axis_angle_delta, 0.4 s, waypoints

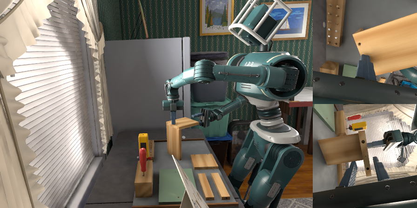R 339 -157 937, 82 57 4, -7 3 100, 40. L 466 -66 960, 1 0 -100, -100 0 -1, 0. Base. Camera 555 1122 1351, 0 -97 -23, -100 1 -4

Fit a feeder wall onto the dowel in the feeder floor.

right position: 3.4 -6.6 -2.3; rotation: -0.39 -0.64 0.66 34.4
left position: 0.0 0.0 -1.6; rotation: 0.11 0.97 -0.23 0.5
base: 0.0 0.0 0.0
